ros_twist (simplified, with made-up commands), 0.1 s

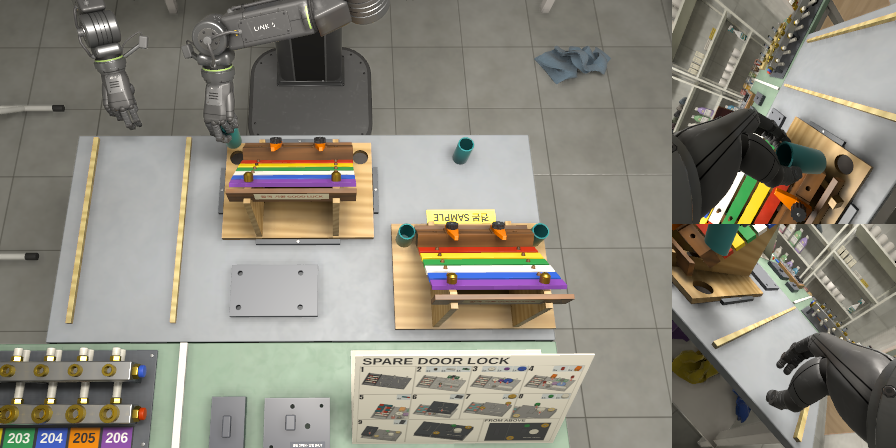R 449 -375 90, 10 0 -100, 98 20 10, 30, tips 13 18 104, 20 61 105, 5 61 106, -8 34 56, -18 33 50. L 523 -146 168, 5 22 -97, -97 26 0, 31, tips 13 -17 105, 18 -60 106, 3 -61 105, -8 -34 55, -18 -33 50. Base. Camera 1126 77 1246, -34 1 -94, 1 100 0

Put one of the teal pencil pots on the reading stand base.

right_twist: {linear: {x: 0.000, y: 0.000, z: 0.000}, angular: {x: 0.00, y: 0.00, z: 0.00}}
right_gripper: {position: 0.030}
right_thumb: {thumb_x: 0.000, thumb_y: 0.000, thumb_z: 0.000}
right_index: {index_x: 0.000, index_y: 0.000, index_z: 0.000}
right_middle: {middle_x: 0.000, middle_y: 0.000, middle_z: 0.000}
right_ring: {ring_x: 0.000, ring_y: 0.000, ring_z: 0.000}
right_little: {little_x: 0.000, little_y: 0.000, little_z: 0.000}
left_twist: {linear: {x: -0.006, y: 0.002, z: -0.130}, angular: {x: 0.00, y: 0.00, z: 0.00}}
left_gripper: {position: 0.016}
left_thumb: {thumb_x: 0.000, thumb_y: 0.000, thumb_z: 0.000}
left_index: {index_x: 0.000, index_y: 0.000, index_z: 0.000}
left_middle: {middle_x: 0.000, middle_y: 0.000, middle_z: 0.000}
left_ring: {ring_x: 0.000, ring_y: 0.000, ring_z: 0.000}
left_little: {little_x: 0.000, little_y: 0.000, little_z: 0.000}
cmd_vel: {linear: {x: 0.000, y: 0.000}, angular: {z: 0.00}}
